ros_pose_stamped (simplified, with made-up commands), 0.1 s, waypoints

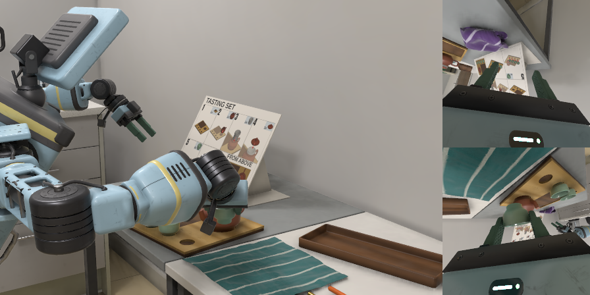R 520 -342 120, 34 71 -61, -91 42 -2, 52. L 524 384 133, 58 -42 -70, 59 81 0, 72. Base. Camera 66 -1551 579, 34 91 -24, 94 -35 0
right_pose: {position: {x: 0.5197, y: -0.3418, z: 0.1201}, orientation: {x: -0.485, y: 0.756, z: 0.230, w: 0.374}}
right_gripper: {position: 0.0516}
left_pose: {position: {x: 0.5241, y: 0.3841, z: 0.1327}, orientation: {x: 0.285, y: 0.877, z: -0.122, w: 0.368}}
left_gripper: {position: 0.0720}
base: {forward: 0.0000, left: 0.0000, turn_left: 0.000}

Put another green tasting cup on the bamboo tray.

right_pose: {position: {x: 0.5210, y: -0.3420, z: 0.1198}, orientation: {x: -0.484, y: 0.757, z: 0.230, w: 0.373}}
right_gripper: {position: 0.0389}
left_pose: {position: {x: 0.5240, y: 0.3833, z: 0.1329}, orientation: {x: 0.286, y: 0.876, z: -0.120, w: 0.369}}
base: {forward: -0.0049, left: 0.0264, turn_left: -0.059}
